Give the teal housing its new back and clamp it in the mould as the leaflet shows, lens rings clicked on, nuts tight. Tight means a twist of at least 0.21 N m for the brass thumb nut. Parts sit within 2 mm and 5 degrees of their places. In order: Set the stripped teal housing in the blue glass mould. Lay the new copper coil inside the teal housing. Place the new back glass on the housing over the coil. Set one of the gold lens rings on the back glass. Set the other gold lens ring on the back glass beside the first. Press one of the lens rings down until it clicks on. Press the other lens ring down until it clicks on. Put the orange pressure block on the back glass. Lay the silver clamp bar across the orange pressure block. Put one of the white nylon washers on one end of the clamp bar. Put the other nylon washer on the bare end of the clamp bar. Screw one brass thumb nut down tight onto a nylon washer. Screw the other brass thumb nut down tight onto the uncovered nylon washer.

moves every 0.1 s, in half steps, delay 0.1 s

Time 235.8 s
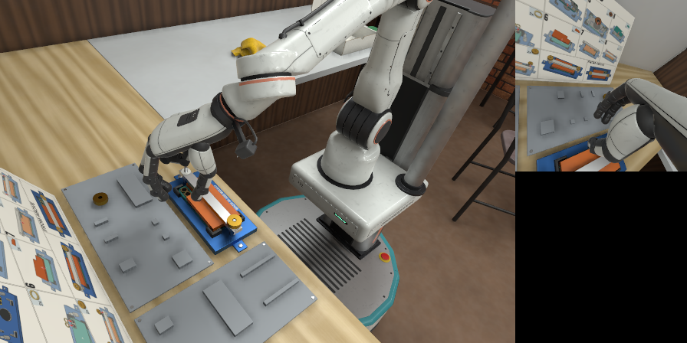C542 R476623373500600501400500507040t521535677i534597678m509597678r486557594l470555584e581533445

R439500519497466503500
R437502518499466504500
R437504518499466502500
R439506519497466501500
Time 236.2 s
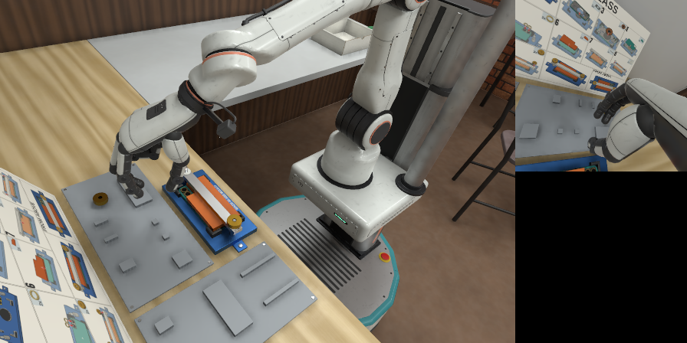C542 R461624377499600501402499478040t521535677i534597678m509597678r486557594l470555584e577534444

R437508518497466503500
R437510518497466503500
R437516518497466501500
R437520518497464501500
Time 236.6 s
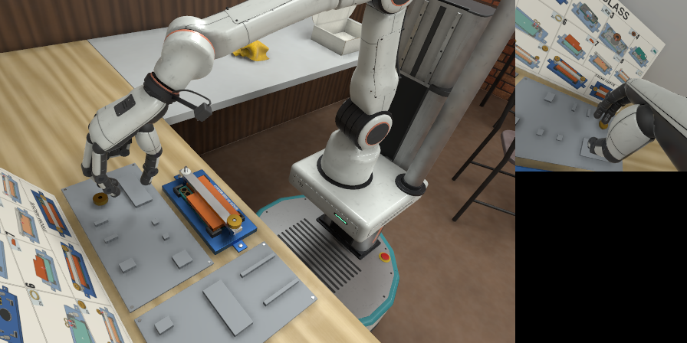C542 R447627380499600500412499453040t521535677i534597678m509597678r486557594l470555584e567535441

R438526517497464501500
R440528515497468503500
R450526513497474501500
R463518511497480501500
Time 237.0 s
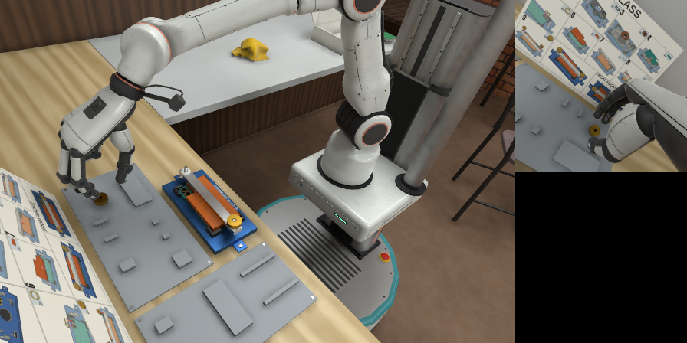C542 R434632384499600500426499432040t521535677i534597678m509597678r486557594l470555584e553540439

R473512509497484501500
R483508506497490501500
R490504503499494502500
hold
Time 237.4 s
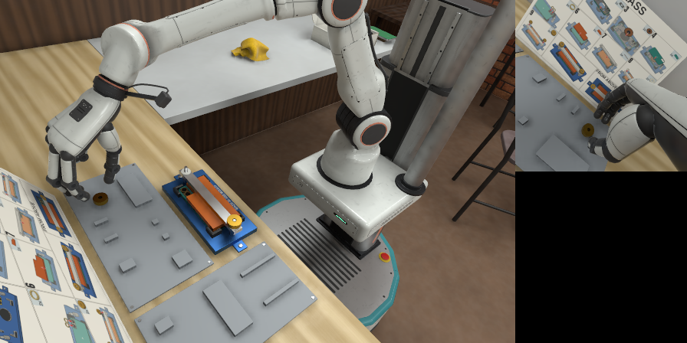C542 R429635385499600499434498425040t521535677i534597678m509597678r486557594l470555584e544544439

R502498501
hold
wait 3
R504498500
hold
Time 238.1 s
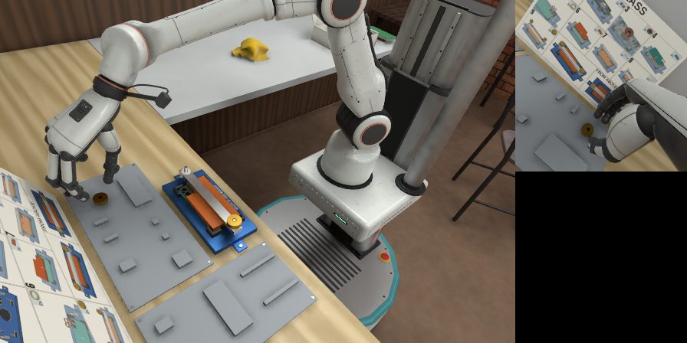C542 R428635385498600499435498424040t521535677i534597678m509597678r486557594l470555584e544544439

hold
hold
R506506496
R509516493500502500500
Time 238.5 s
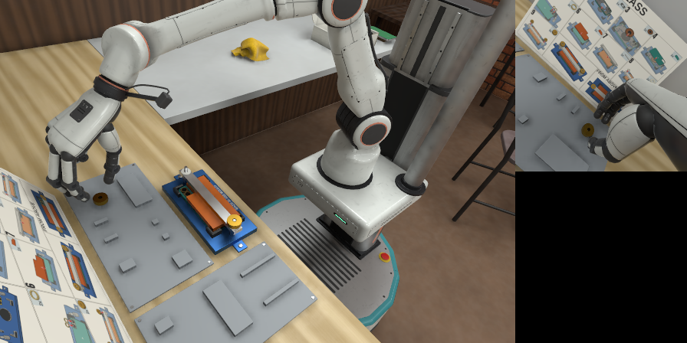C542 R429635385498600499435498424040t521535677i534597678m509597678r486557594l470555584e544544439

R510524491
R507526494
R505522498
R504512501
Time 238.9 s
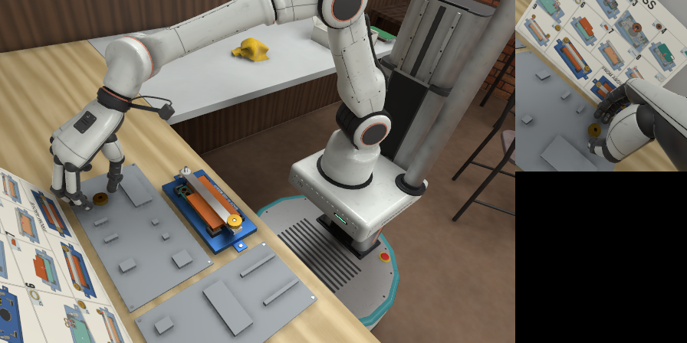C542 R430640383499600499434498425040t521535677i534597678m509597678r486557594l470555584e544545438

R502502501
hold
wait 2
Rt500506500i500494500m500495500
hold
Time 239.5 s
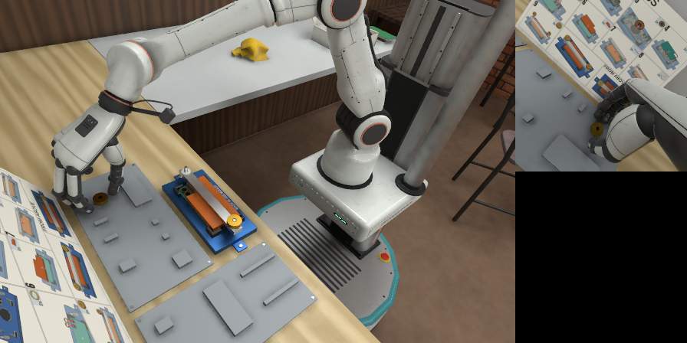C542 R430642383498600499434498425040t521535677i534597678m509597678r486557594l470555584e543545438

Rt500506500i500494500m500495500
Rt500505500i500494500m500495500
Rt500505500i500494500m500495500
Rt500505500i500494500m500495500
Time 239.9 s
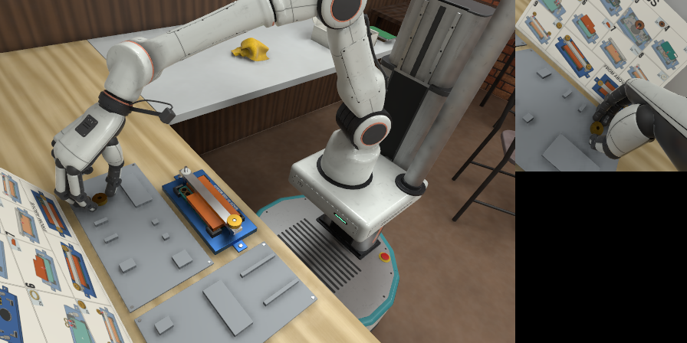C542 R430642383498600499434498425025t521543677i534589678m509590678r486557594l470555584e543545438

Rt500500499i500498500m500495500
Rt500503499i499497499m500499499
Rt501509497i499495498m500497498r500500498l500501499
Rt501516497i499493498m500496498r500500496l501500496
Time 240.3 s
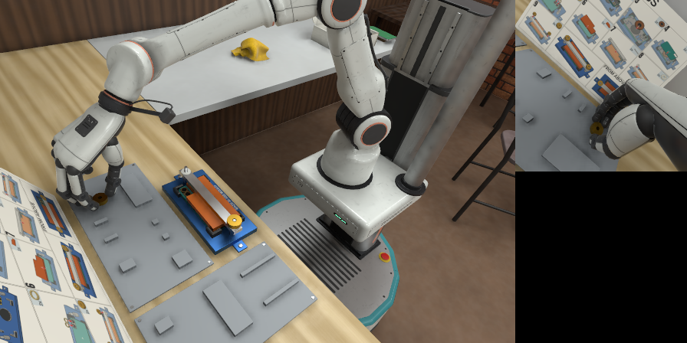C542 R430642383498600499434498425022t521543677i534586679m509586678r486557594l470555584e543545438

Rt501516496i499492498m500495498r500500496l501501496
Rm499494498r500500496l501501496
Rt502514496r500500496l501501496
Rr500500496
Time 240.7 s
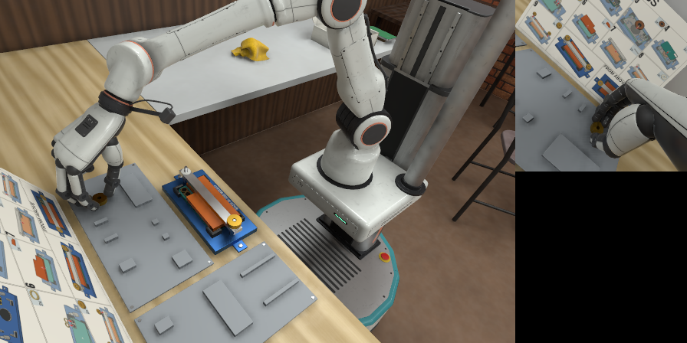C542 R430642383498600499434498425020t521545677i534586679m509587678r486557589l470556580e543545438

Ri498491497r499501496l500501497
R502494501r499501496l500501497
R502486501
R504474501500496500500r500501496l500501497
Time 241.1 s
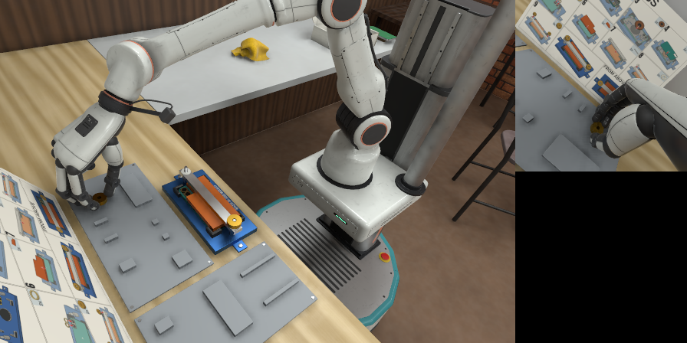C542 R430642383499600499434498425020t521545677i534586679m508586678r486557584l470558575e543545438

R509464505500490500500
R516454508498484499500t502516496r500502498l500501498
R525446512498478499500m500494497r499502499
R529448513501472498500i498491497r499502499l500501499
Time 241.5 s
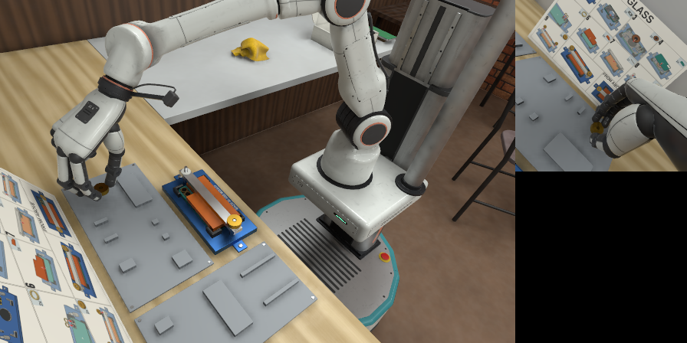C542 R432635384498600498439498420020t521545677i534586679m508586678r486558581l469559573e545543440

R533460515501468498500r499502499
R534476517499466497500
R534484517499466497500
R532488517501466498500
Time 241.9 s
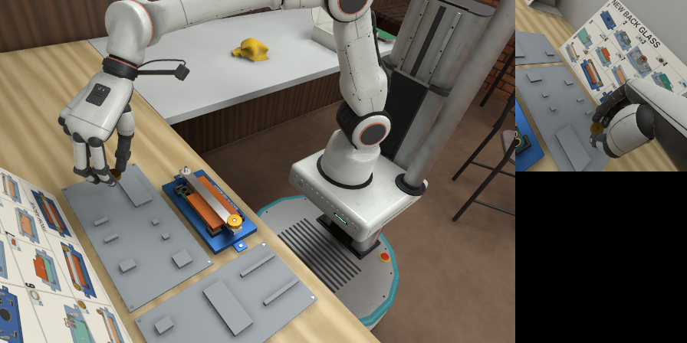C542 R440626387498600498462497408020t521545677i534586678m508586677r485561580l469560572e547542442

R535492516501466498500
R535494516499466497500
R535496516500466496500
R534498517501466496500
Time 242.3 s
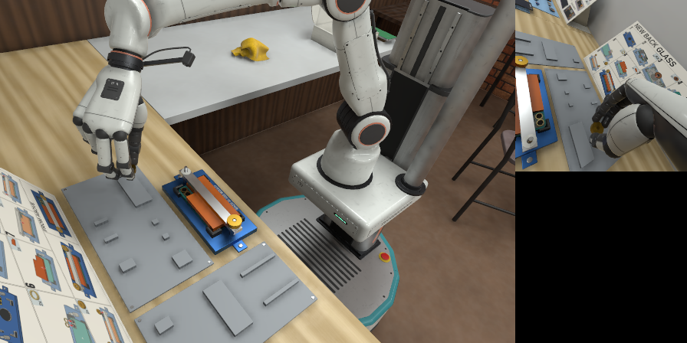C542 R447625390498600497487497401020t521545677i534586678m508586677r485561580l469560572e547542443

R537498516501464498500
R537498516501466498500
R534500517501466496500
R534500517501466496500
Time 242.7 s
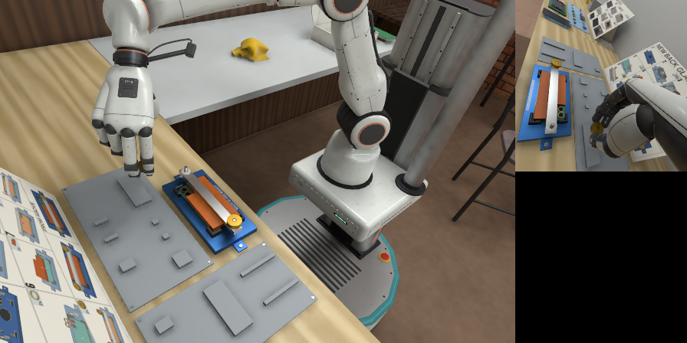C542 R454624394498600498512498401020t521545677i534586678m508586677r485561580l469560572e546543444

R535500516501466496500
R535500516501466496500
R535500516501466496500
R535500516501466498500
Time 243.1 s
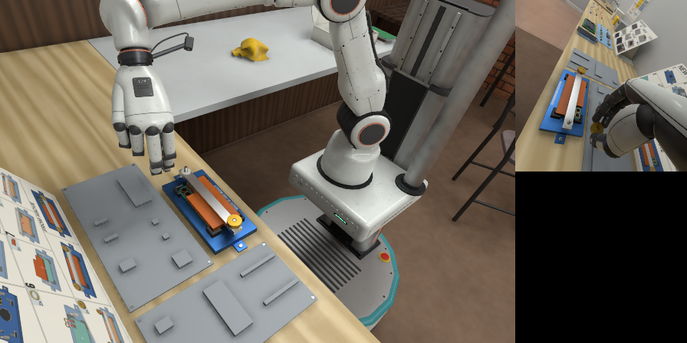C542 R461625397499600498537498407020t521545677i534586678m508586677r485561580l469560572e545543444

R535502516501466498500
R535502516501466496500
R533504515501466496500
R529504513501470496500
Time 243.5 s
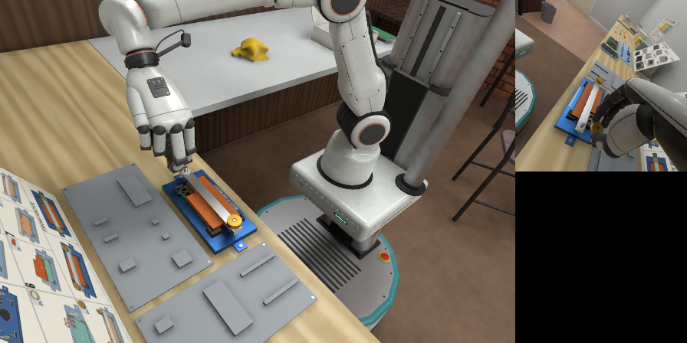C542 R469625400500600497560498420020t521545677i534586678m508586677r485561580l469560572e545543443

R524506509501478496500
R519506507503484499500
R513504505503488499500
R509502505501492498500
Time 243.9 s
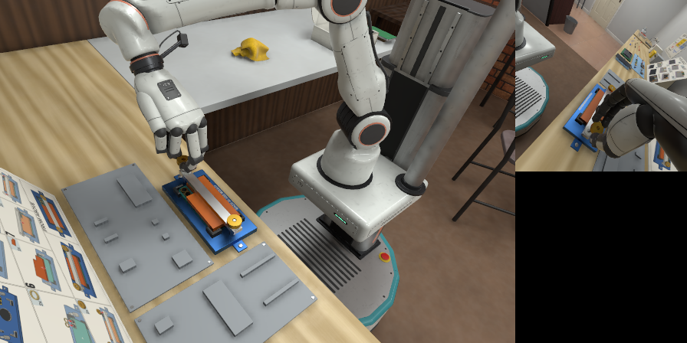C542 R473626402500600498571499429020t521545677i534586678m508586677r485561580l469560572e545543442

hold
hold
hold
R502502501501500498500
R502506501503500499500
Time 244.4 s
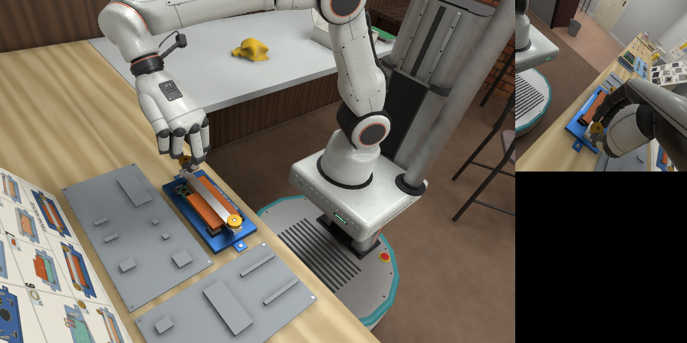C542 R473627403501600498573498432020t521545677i534586678m508586677r485561580l469560572e544544442

R502514501
R502518501
R502514501
R504506501
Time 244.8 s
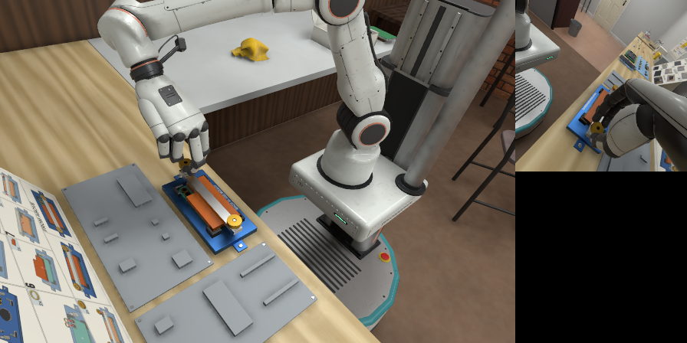C542 R474630403502600499573499432020t521545677i534586678m508586677r485561580l469560572e543544442

R502502501
hold
hold
R501498503499524502500t502518495i498490497m500494498
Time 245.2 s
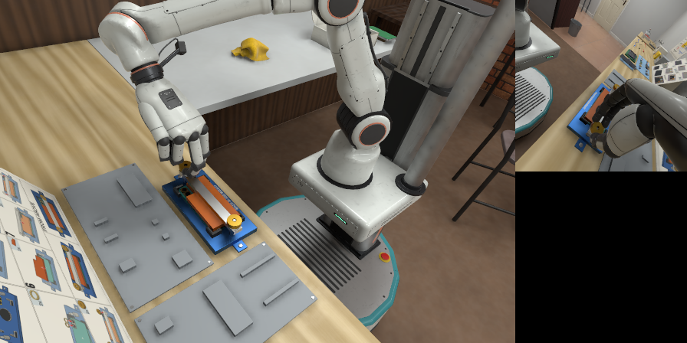C542 R474631403501600499573499432020t521545677i534586678m508586677r485561580l469560572e543544442

R502498501499554502500t503520494i498489497m500493498
R504498501499578502500r500501499
R504498501499594502500
R504498501499600502500i498489496
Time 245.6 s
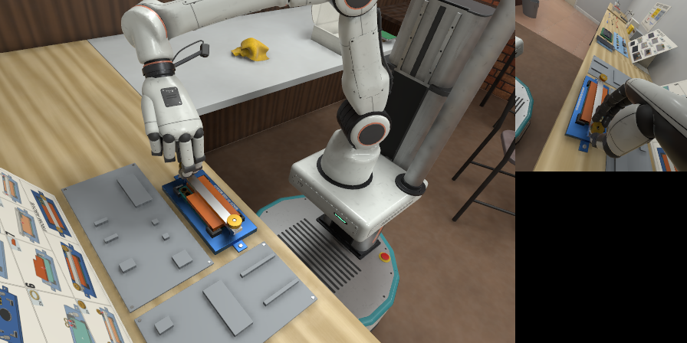C542 R474631403501600500537499407020t521545677i534586679m509586678r485561579l469560572e551540445

R506498502499596504500
R506498502498588506500
R506498502498580506500
R504498500500574504500
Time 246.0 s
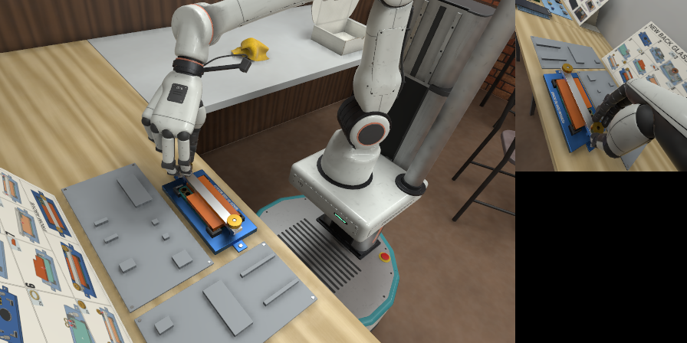C542 R474631403501600499469499405020t520545677i534586678m509587678r486561579l469560572e573534448

R504498500500564504500
R504498500500552504500
R504498501501542503500
R503498499501540503500
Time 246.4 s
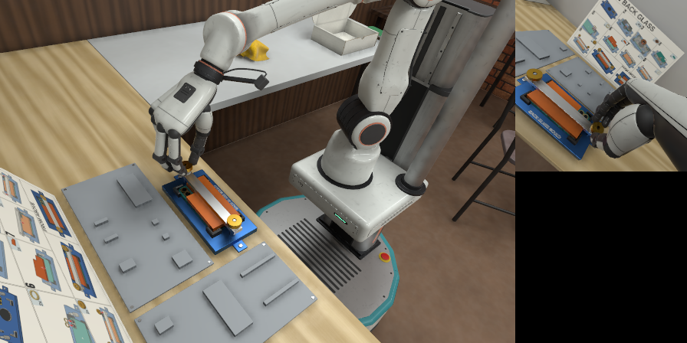C542 R474631403500600499431499428019t520546677i534586678m509587678r486561579l469560572e588533450

R503500499501540503500
R502500501502540501500
R503498499502538501500
R503500499502536501500
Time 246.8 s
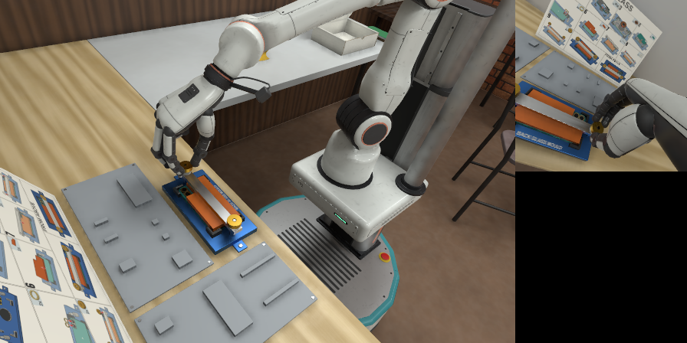C542 R474631403499600499414499449019t521546677i534587678m509587678r486561579l469560572e594533452

R503500499500536500500
R503498499500536500500m500491496
R503500499502536501500
R503500499502538501500
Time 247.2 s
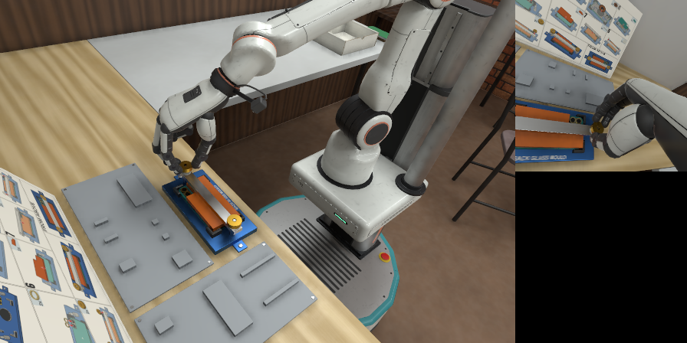C542 R474631403499600499404499474019t520546677i534587678m509587678r486561579l469560572e596534454

R503500499502544501500
R503500499502550501500
R501498498503552499500
R501498498503554499500
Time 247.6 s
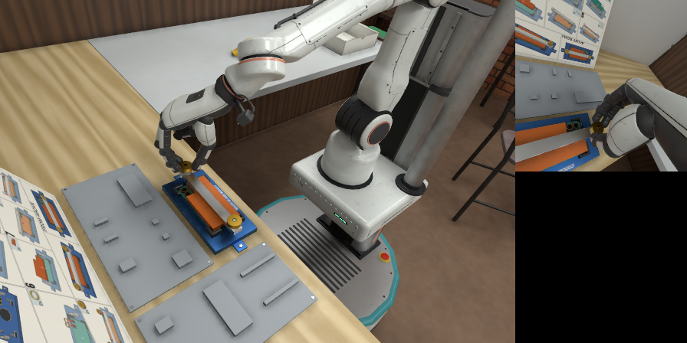C542 R474631403498600499401498511020t521546677i534587678m509587678r486561579l469560572e594534454

R501498498503568499500
R501498498502588501500
R501498498502600501500
R501498498503602499500
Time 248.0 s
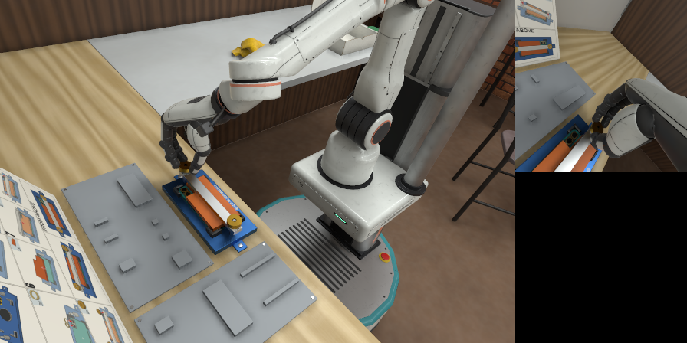C542 R474631403498600500417498555020t521546677i534587678m509587678r486561579l469560572e583533448

R501498498501604496500
R501498498501608496500
R500498500501608496500
R502498501501608498500
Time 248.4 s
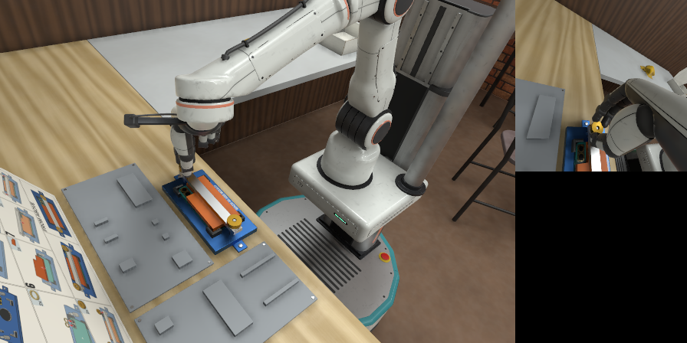C542 R474631402499600501490499599020t521546677i534587678m509587678r486561579l469560572e564538432

R501498503499610497500
R501498503499612497500
R501498503499610497500
R501498503499610497500
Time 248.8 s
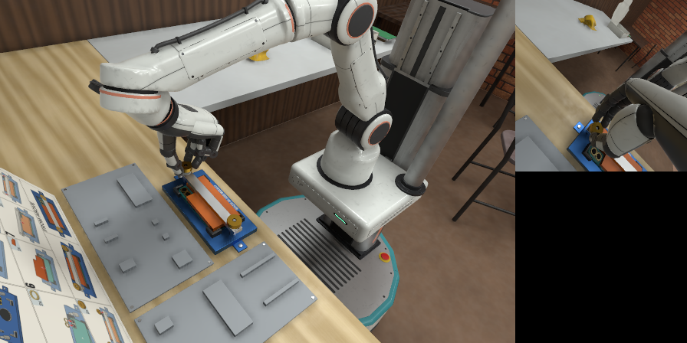C542 R474631402500600501567499575020t522545677i534586678m509586678r486561579l469560572e545547425

R501498503499596497500
R500498504498578499500
R501498503498546499500
R501498503496518499500
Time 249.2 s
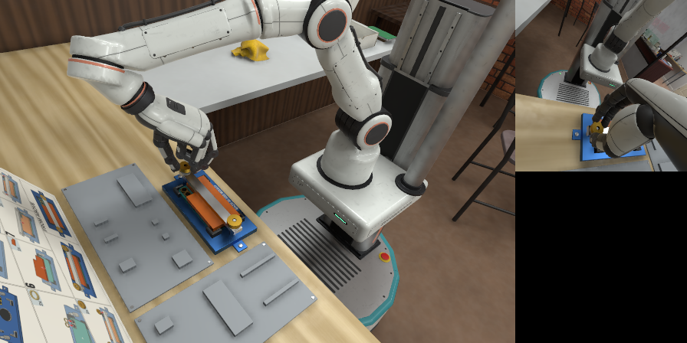C542 R474631402501600501597498523020t521545677i534586678m509586678r486561579l469560572e536552429

R502498501498504499500
Rt504517495i498490497m499494497
Rt504514496i499492498m499495498
R504498501t501507498i499496499m500497499
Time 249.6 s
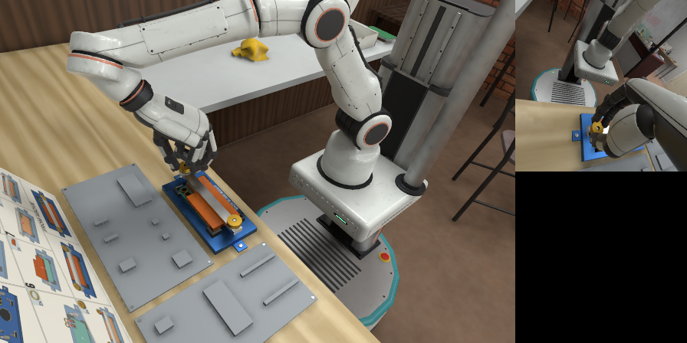C542 R474631402502600501599498515020t521545677i534586678m509586678r486561579l469560572e535552430

R506498500500498500500t499500500i500499500m501500500
R506498500500484500500t499500500i500501500m501501500
R504498500498460499500t499500500i500502500m500502500
R504498500498432499500t500500499i500503499m500503500
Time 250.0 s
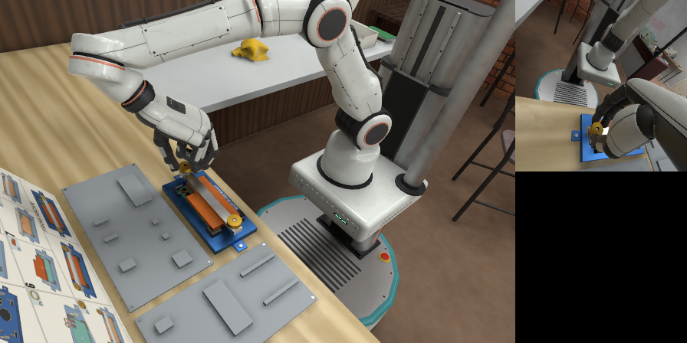C542 R474631402502600500597498524023t521542677i534587678m509587678r486561579l469560572e536552429

R504498500500408500500t499498499i500504500m500504500
R506498500501394503500t499498499i500504500m500504500
R504498500501392503500t499498500
R504496501502390501500t500499500
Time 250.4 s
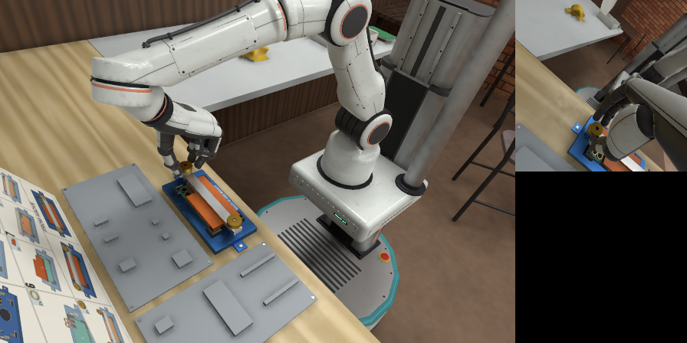C542 R475631402501600500560500580030t521539676i534591678m509591678r486561579l469560572e543548425

R502496501504390501500t500501500r501499502l499499502
R502496501503390503500t501502500r501497509l500497508
R502496501501390503500r501498506l500498505
R499496502499392502500r500496506l502498507
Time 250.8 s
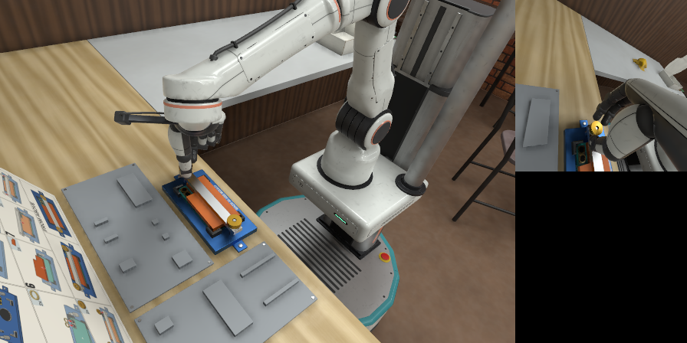C542 R475631403500600501492499600031t521540676i534592678m509592678r486560582l468558575e560539430

R499496502499392502500r499497505l502499505
R502496501499396502500l501499505
R502498501499400502500r500500503
R501498503499408504500r500501502l500500502
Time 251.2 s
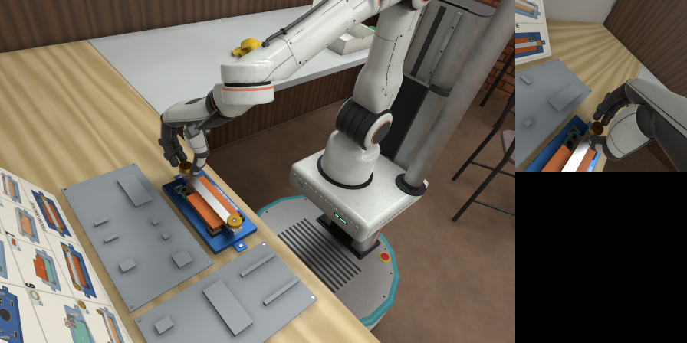C542 R474631403500600502417500556030t521541677i534592678m509592678r486556591l470556583e579533445

R501496503497426503500r500501502
R502496501497444503500r500501502
R500498500497450503500
R499498502497450501500
